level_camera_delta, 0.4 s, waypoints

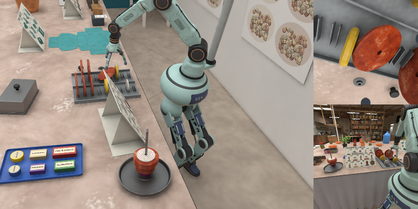R -233 921 1811, -8 99 6, -99 -8 -13, 142, tips 0 -83 146, 71 41 147, -71 41 147. Base. Camera 1060, 3 56 82, 100 -6 0

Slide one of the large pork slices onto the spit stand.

R500504503501500500500t500499499i503502498m497502498
